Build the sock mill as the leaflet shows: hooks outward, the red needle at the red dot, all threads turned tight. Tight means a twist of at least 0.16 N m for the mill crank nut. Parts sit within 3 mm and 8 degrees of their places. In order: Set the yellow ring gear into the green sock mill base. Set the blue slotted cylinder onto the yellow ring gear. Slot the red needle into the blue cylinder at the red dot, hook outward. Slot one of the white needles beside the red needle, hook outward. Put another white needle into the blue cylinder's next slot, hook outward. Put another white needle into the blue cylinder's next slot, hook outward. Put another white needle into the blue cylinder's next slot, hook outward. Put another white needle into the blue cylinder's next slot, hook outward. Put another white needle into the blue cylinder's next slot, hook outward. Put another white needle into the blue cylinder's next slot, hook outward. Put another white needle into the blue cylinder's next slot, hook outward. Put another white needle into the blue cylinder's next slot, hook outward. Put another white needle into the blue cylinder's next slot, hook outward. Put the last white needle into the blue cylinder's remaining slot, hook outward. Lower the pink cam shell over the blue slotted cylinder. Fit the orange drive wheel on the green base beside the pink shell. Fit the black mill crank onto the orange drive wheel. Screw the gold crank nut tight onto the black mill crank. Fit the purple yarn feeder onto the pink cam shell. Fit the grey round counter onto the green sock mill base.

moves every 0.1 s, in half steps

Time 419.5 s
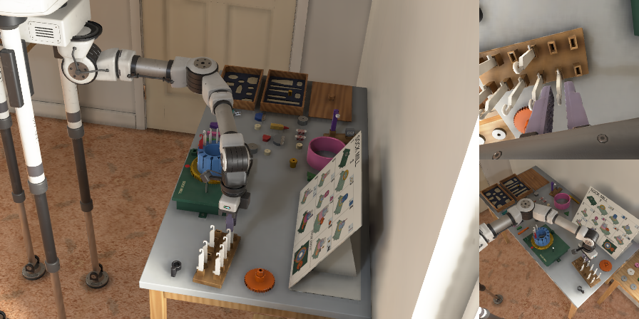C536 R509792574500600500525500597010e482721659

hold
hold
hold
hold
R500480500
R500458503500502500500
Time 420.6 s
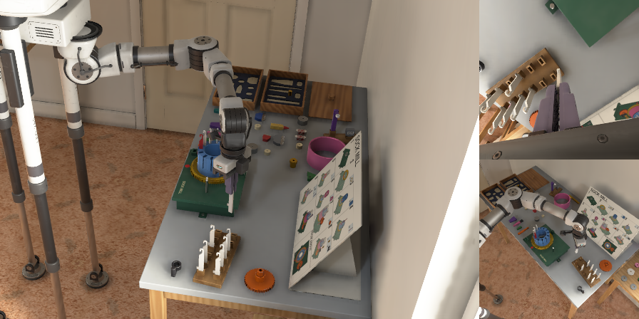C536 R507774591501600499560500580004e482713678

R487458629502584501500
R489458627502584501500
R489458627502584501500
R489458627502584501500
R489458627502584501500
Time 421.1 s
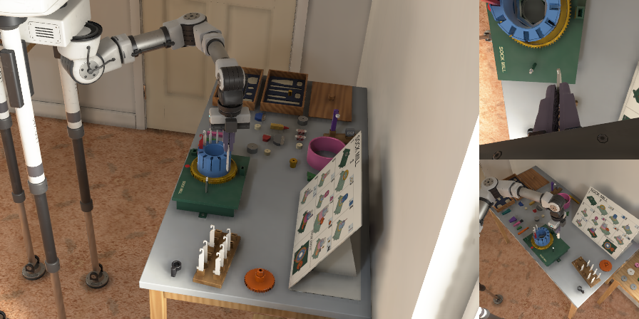C536 R503761629500600500600500507004e472708709

R487458629502584501500
R489462627500584500500
R491482618500578500500
R491506603502568501500
R495528564502544501500
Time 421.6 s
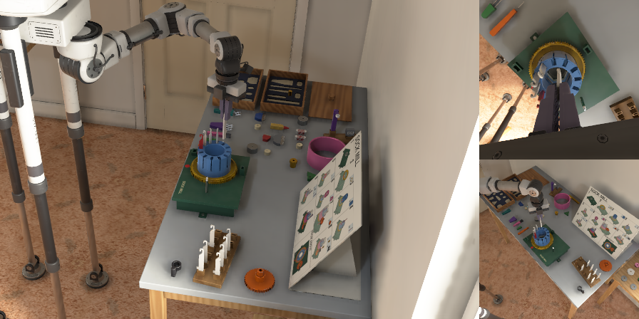C536 R500757659500600500581500442004e455711734

R498536527502518501500e487528515
R500526506
R502510501500502500500
hold
R500500500
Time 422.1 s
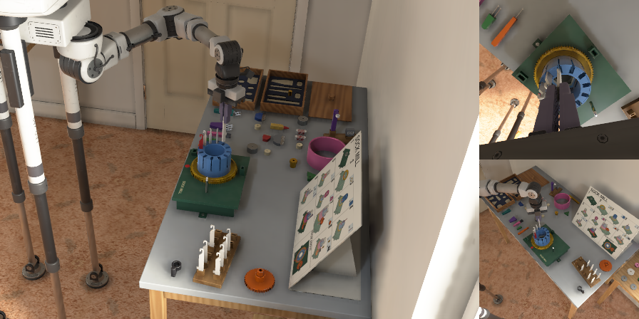C536 R500761661500600500578500438004e453715736

hold
R500504500
R500508500499500502500
R500510500
R501512498
R500512500
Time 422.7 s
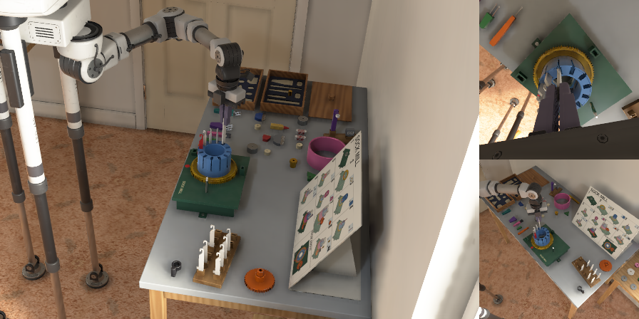C536 R500763661499600499578500438004e453716736

R500512500
R500512500
R500512500
R500510500
R500510500
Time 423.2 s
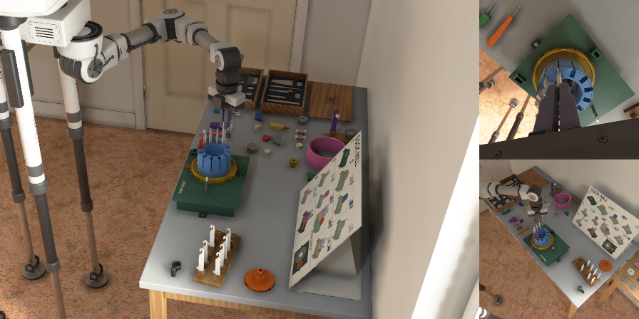C536 R500767661499600499578500438004e453717736

R500512500
R500512500
R500512500
R500512500
R500510500
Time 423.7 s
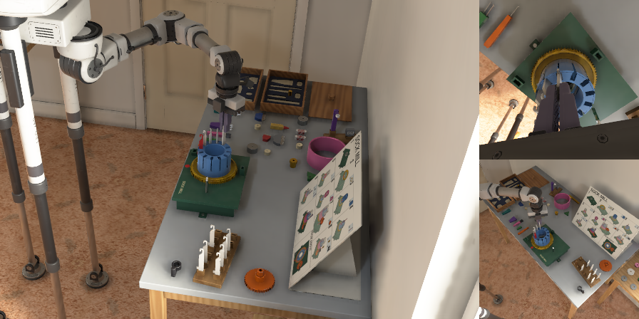C536 R500770661499600499578500438004e453719736

R500510500
R500512500
R500512500
R500512500
R500512500
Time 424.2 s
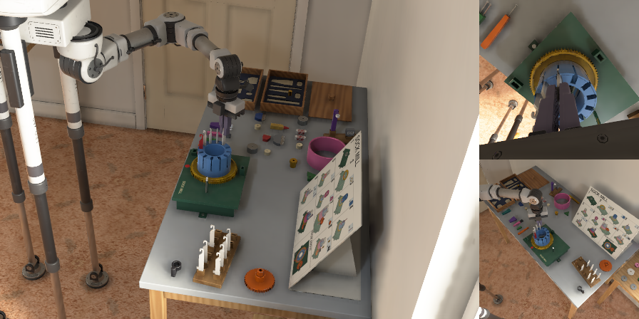C536 R500773661499600499578500438004e453720737

R500512500
R500510500
R500506500
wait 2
R500500500500500500510
R500500500500500500506
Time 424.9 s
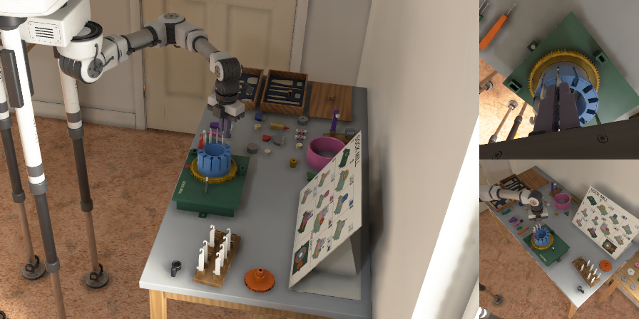C536 R500775661499600499578500438004e453721737

hold
hold
hold
hold
R500496500
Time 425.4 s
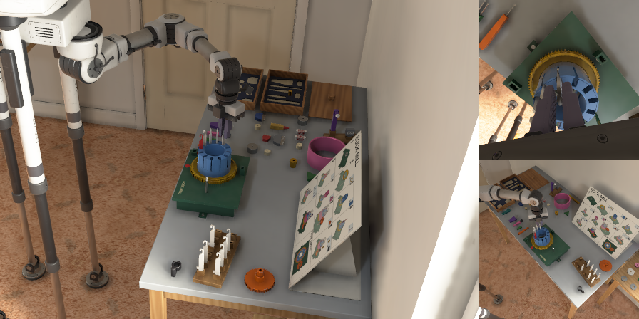C536 R500775661499600499578500438009e453721737

R500476500
R500456497500502500500
R498448472500510500500
R497456442500520500505
R494482408500534500500
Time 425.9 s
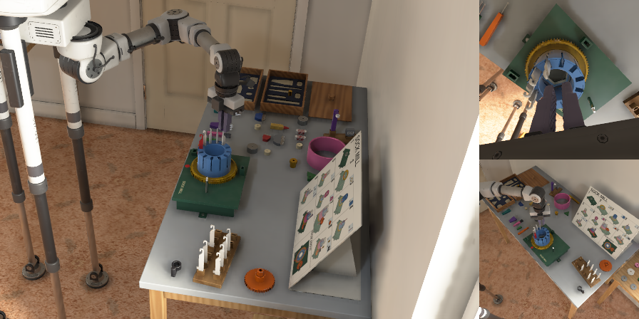C536 R500764652499600499571500430009e457716733

R494506384500542500503
R492520374501546498500e570512409
R493524373500546497500
R492524374498546499500
R492524374500546500500
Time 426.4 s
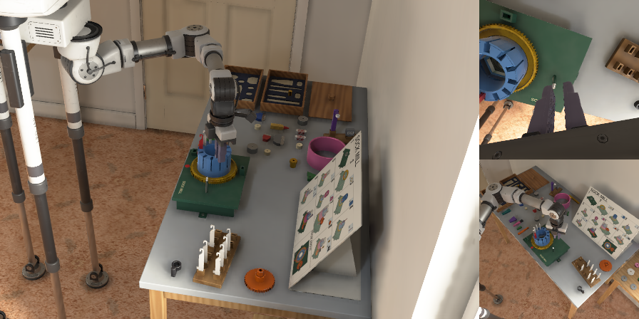C536 R498770618500600500535500407012e474718708

R492524374500546500500
R492526374498546499500
R492524374498546499500
R493524376498546499503
R495526380498544499500
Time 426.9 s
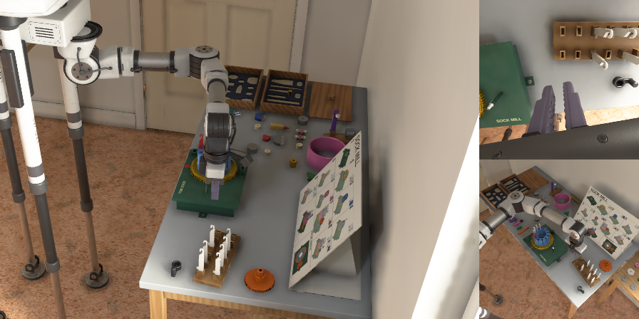C536 R496777584500600500493500400013e483720676

R494528390498540499500
R495530422498528499500
R498528456498516499500
R502516483
hold
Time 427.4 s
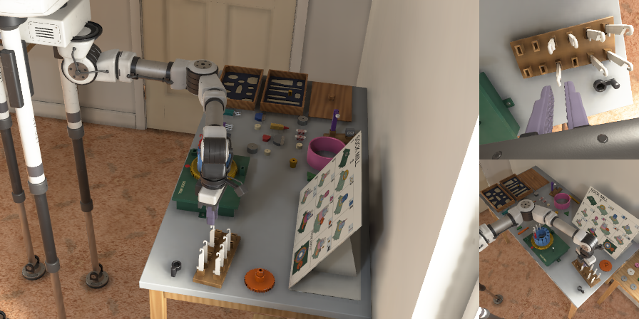C536 R496783569500600500474500403015e482723658

hold
R500500500500500500500
R500502500
R500510500
R502518501
R502530501e500522497
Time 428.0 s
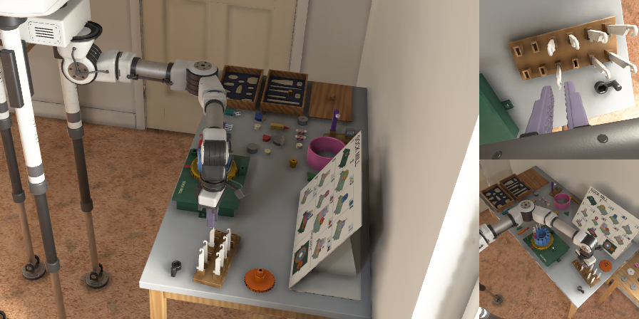C536 R496785569500600500474500403015e482724658

R500538500
R500536500500498500500
R500524500
R500512500
R500504500
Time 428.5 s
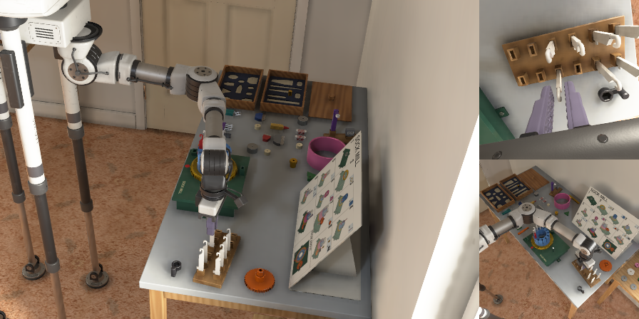C536 R496792569500600500475500403015e482728658

hold
R500500500500500500484
hold
hold
hold
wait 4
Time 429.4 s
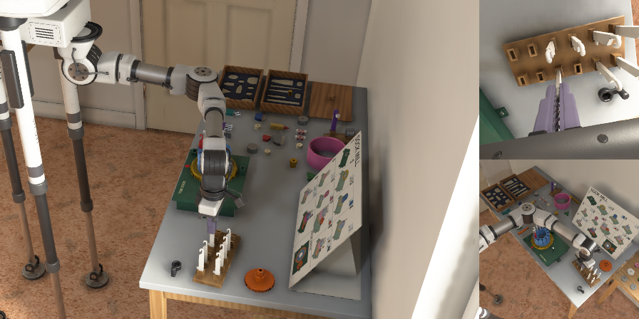C536 R496792569500600500475500403004e482728658

R500480500
R500458503500496500500
R503442518500478500500
R504438538500454500500
R506446558500430500500
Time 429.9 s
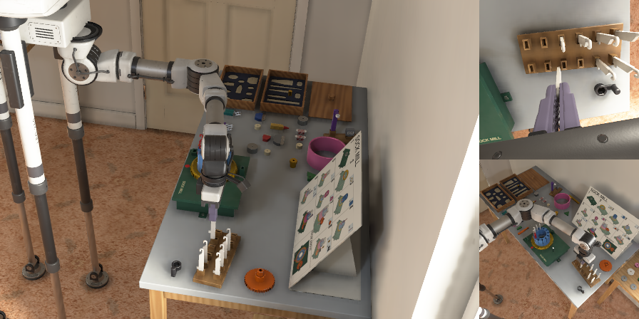C536 R496783572501600500487500401004e483722662

R507458569500414503500
R509468573500408503500e500492571
R507474575502406501500
R507478575500406500500
R507480575500406500500
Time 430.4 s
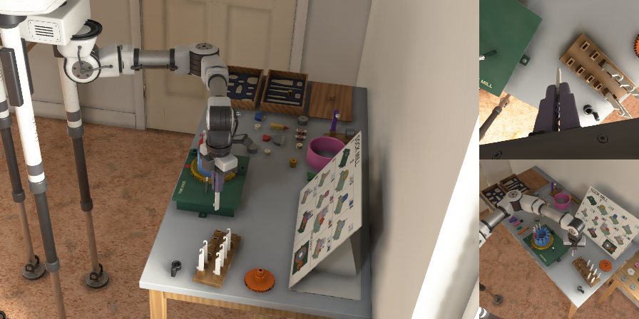C536 R498772593500600500569500428004e482719681

R507476575502406501500
R507476575502406501500
R509476573500406500500
R509478573500406500500
R509476573500406500500
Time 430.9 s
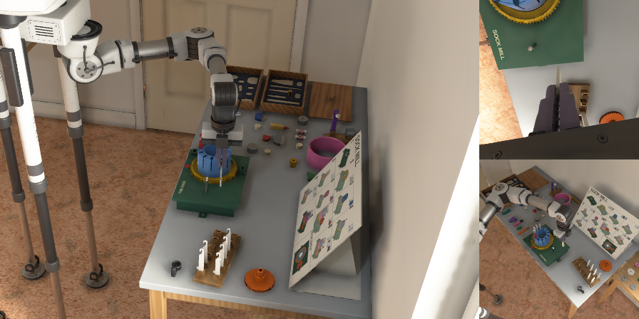C536 R500766613500600500600500508004e477715700

R507476575500406503500
R507476575500406503500e471488559
R507478575500406500500e466488561
R507478575501406498500e466484555
R507476575502406501500
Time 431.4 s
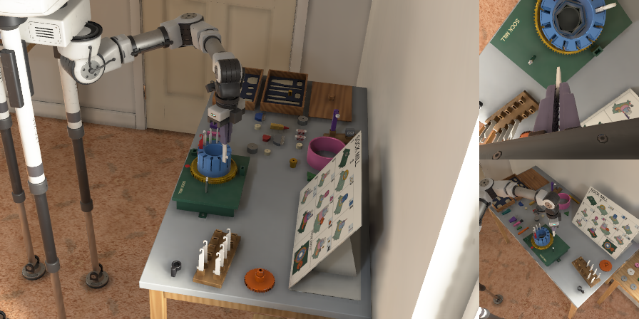C536 R502760633500600500557500582004e469710717

R509476573500406503500
R509480573500406500500
R507492572500408500500
R507506569502414501500
R505524546502442501500
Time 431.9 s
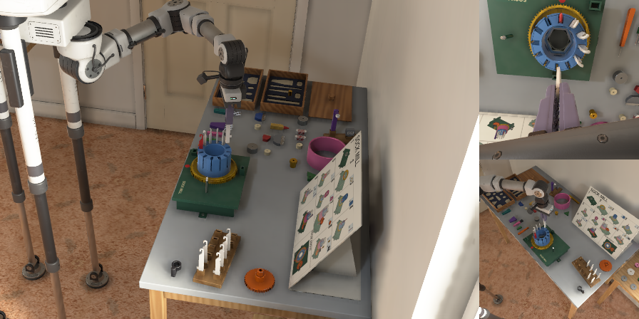C536 R503756653500600500475500597004e458706730

R502534523500472500500
R502524507500490500500
R502510501500496500500
hold
hold
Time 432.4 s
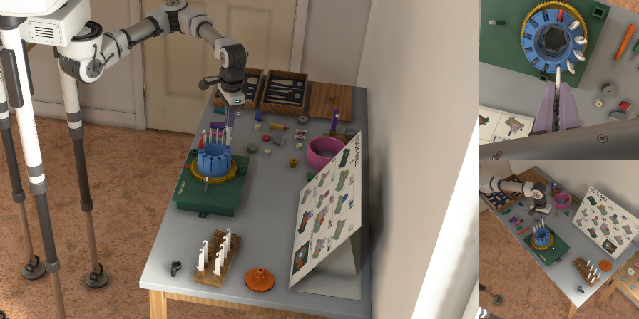C536 R504761656499600500462500593004e456707732

hold
R500502500501500498500
R498508499
R498510499501500498500
R500512500
R500512500
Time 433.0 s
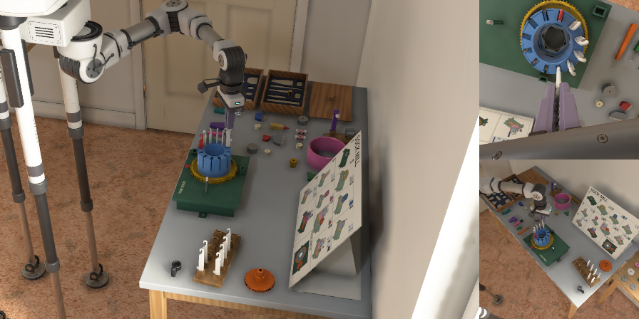C536 R504763656500600501462500593004e456708732

R500512500
R500512500
R500512500
R500512500
R500510500
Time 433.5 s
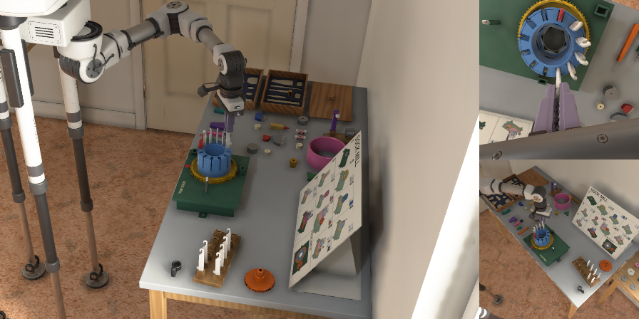C536 R504766656500600501462500593004e456709732

R500510500
R500512500
R500512500
R500512500
R500512500
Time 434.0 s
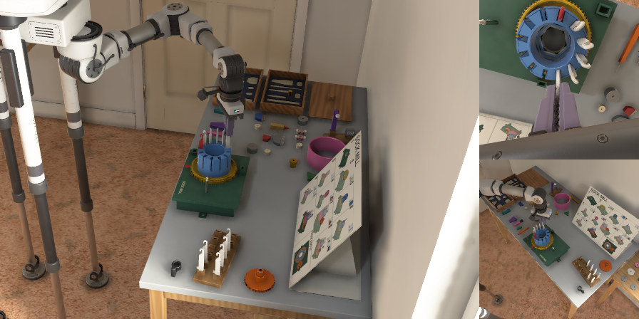C536 R504770656500600501462500593004e457711732

R500510500
R500510500
R500512500
R500512500e500516503
R500512500e500516503
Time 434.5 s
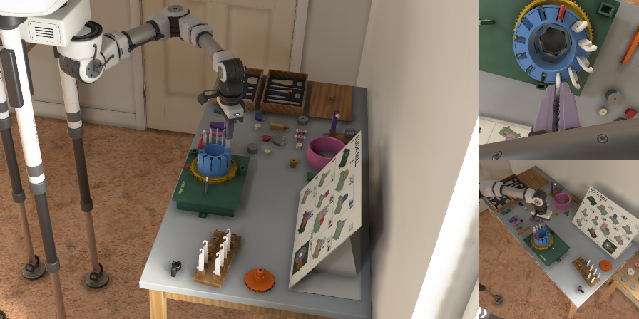C536 R504773656501600501462500593004e457713732

R500512500e500506500
R500512500
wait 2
R500500500500500500510
R502500501500500500506
hold
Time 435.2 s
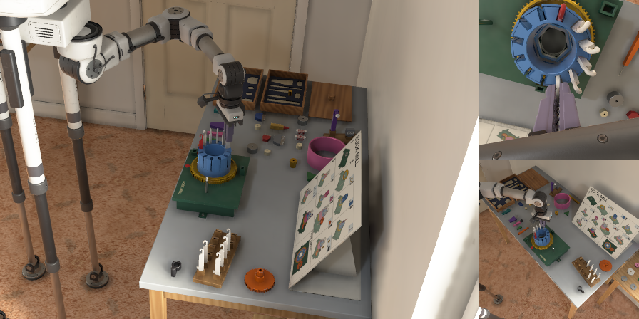C536 R504775656500600501462500593004e457714732

R500500500
hold
hold
R500498500
R500482500
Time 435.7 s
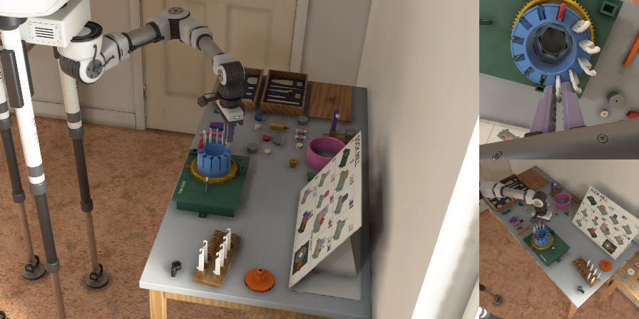C536 R504775656500600501462500593009e457714732

R501460498
R500448479500504500500
R500452450500510500505
R501476416500518500500
R503502389500524500503
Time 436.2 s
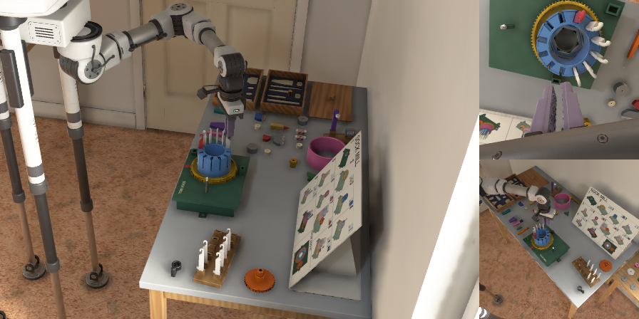C536 R504764646501600501469500595009e462708725

R505518378500526500500
R504524375500526500500e560520402
R503526376500524500500
R503524376500524500500
R503524376498526499500
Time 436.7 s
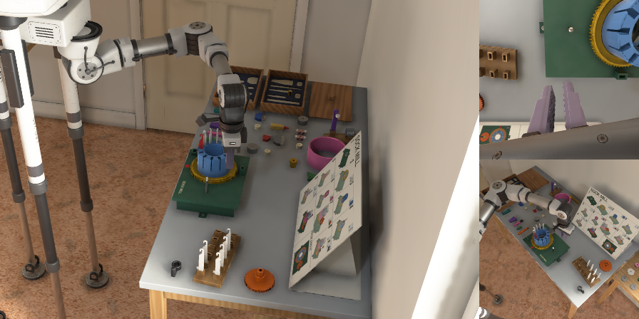C536 R505770616500600501490499599012e478712697

R503524376497526500500
R503524376499526502500
R502524378500526500503
R504526382498524499500
R504528390498522499500
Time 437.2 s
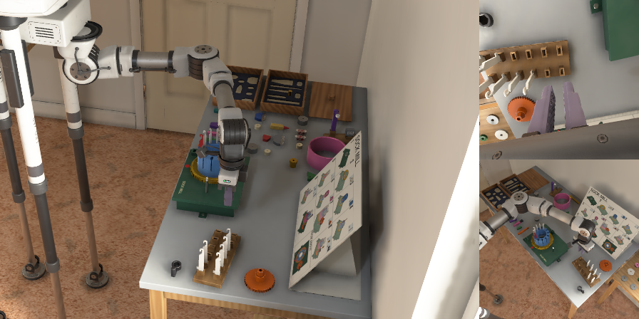C536 R506777579500600501517499599012e483716665

R504530419498516499500
R502530452498510499500
R504520480
R502508494
hold
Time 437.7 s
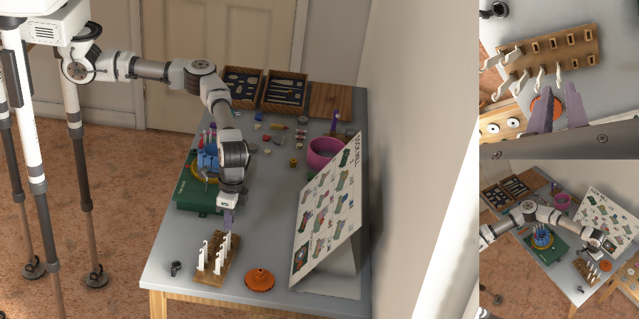C536 R507783567500600500525500597015e481719652

hold
R500508500
R500518500
R499530502
R499538502
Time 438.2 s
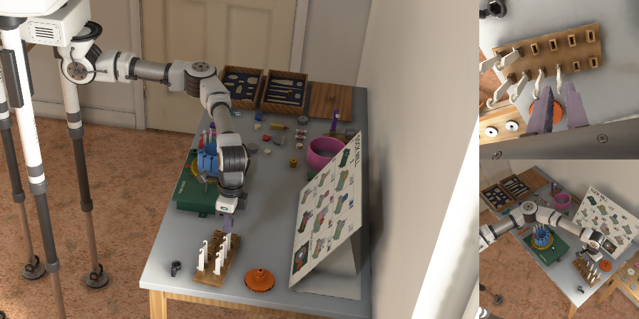C536 R507788567500600500525500597015e481721653

R499536502
R500526500
R500512500
R500504500
hold
R500500500500500500484
hold
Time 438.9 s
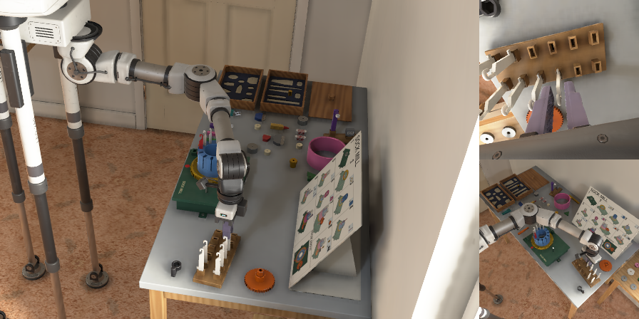C536 R507792567500600500525500597015e481724652

hold
hold
hold
hold
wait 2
R500480500
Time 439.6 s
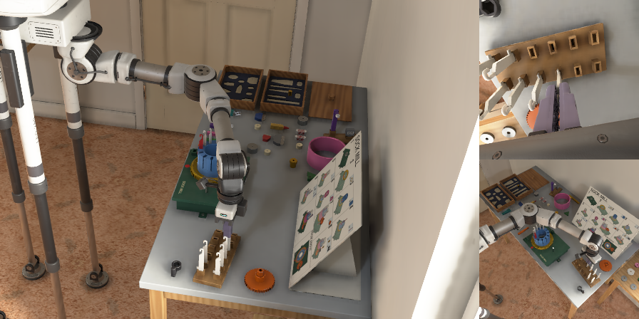C536 R507792567500600500525500597004e481724652

R500458503500504500500
R499444523500524500500
R499442547500546500500
R500450568500568500500
R499460581502584501500
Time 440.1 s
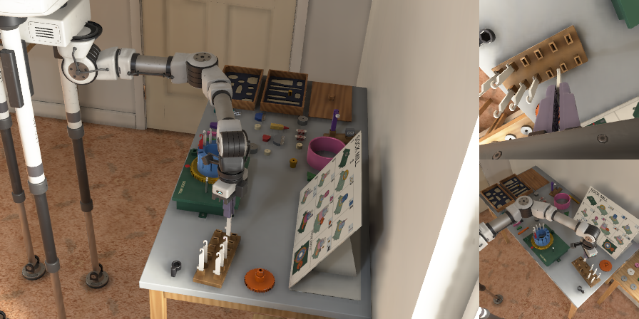C536 R506779576501600500554500584004e483717662

R500468587502592501500e501492585
R498472588500592500500
R498472588500592500500
R498472588503592500500
R498472588503592500500
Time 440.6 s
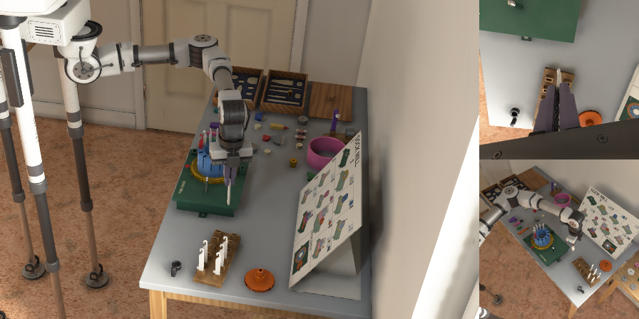C536 R506771599501600500599499514004e481714686

R498472585502592501500
R500470587502592501500
R498472588502592501500
R498472588502592501500e470500572
R498472588502592501500e467502569
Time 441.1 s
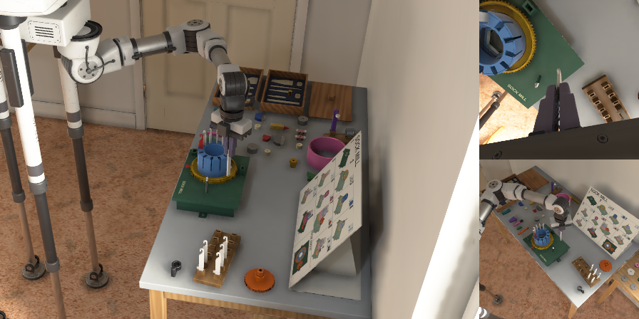C536 R505763623500600500575500434004e474712707

R498472585500592500500e463506571
R498474585500592500500
R498482585503592500500
R499492581503586500500e458496559
R500512555502560501500e465486544
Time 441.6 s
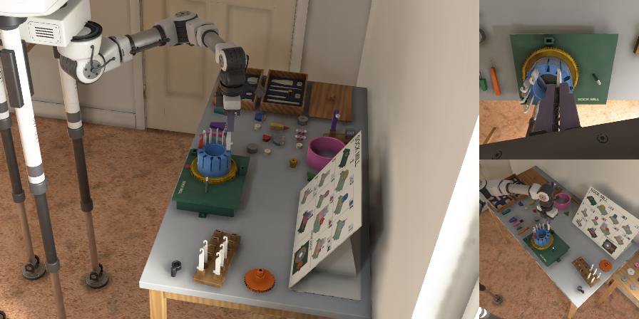C536 R504758646501600500501500400004e463713725

R501526530502532501500e480490523
R501522511
R500508503500504500500
hold
hold
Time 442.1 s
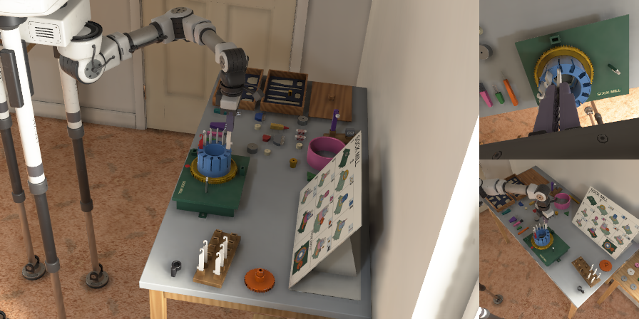C536 R504761650500600501486501401004e461712728

hold
R501504498
R501510498500500503500
R500512500
R500510500
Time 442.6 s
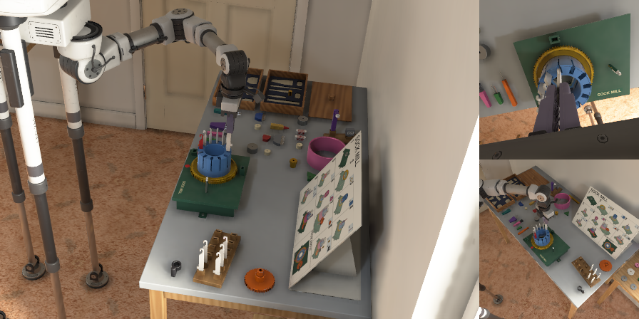C536 R504763650499600501486501401004e461713727

R500510500
R500512500
R500512500
R500512500
R500512500
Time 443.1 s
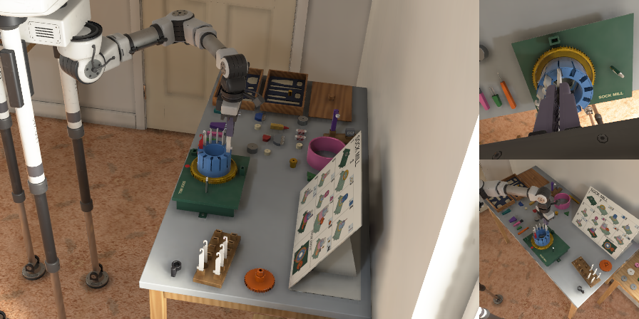C536 R505766650499600501486501401004e461714727

R500512500
R500512500
R500510500
R500510500
R500512500
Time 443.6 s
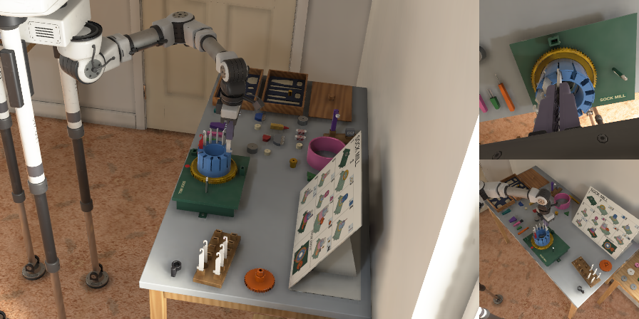C536 R505769650499600501486501401004e461716728

R500512500
R500512500
R500510500
R502510501
R502512501
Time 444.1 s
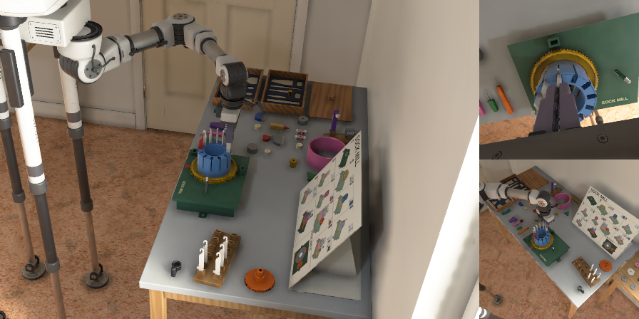C536 R505772650499600501486500401004e461717728

R500512500
R500512500
R500512500
hold
R500502500
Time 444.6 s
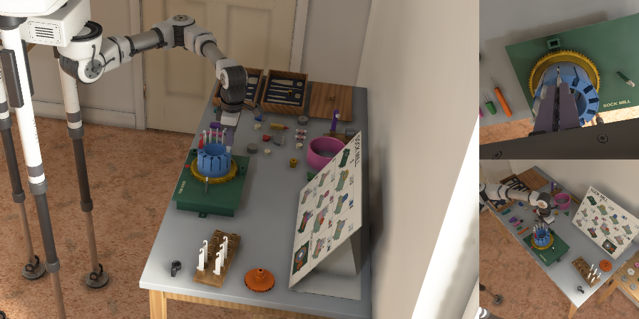C536 R505775650499600501486501401004e461719728

hold
hold
R500500500500500500510
R500500500500500500506
hold
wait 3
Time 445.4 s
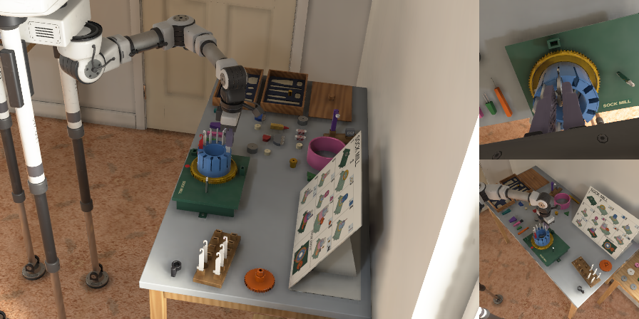C536 R505775650499600501486501401009e461719728

R500492500
R500470500
R501452490
R500448463500502500500
R499462431500504500505
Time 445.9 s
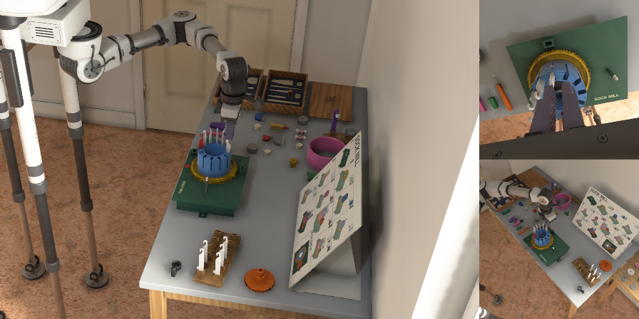C536 R505765645499600501485501401009e463714725

R499490399
R499512381500504500503
R499522375498504499500
R497524374498504499500
R497524374498506499500
